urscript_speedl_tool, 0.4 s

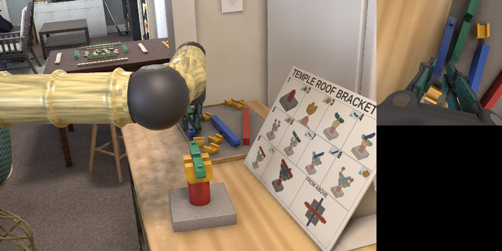R -29 489 1247, -7 96 29, 97 0 24, 25. Camera 560, -3 38 93, 100 7 0

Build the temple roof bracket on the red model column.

speedl(in_tool([-0.019, 0.001, 0.064, 0.01, 0.02, 0.00]), a=5)
rq_move(199)
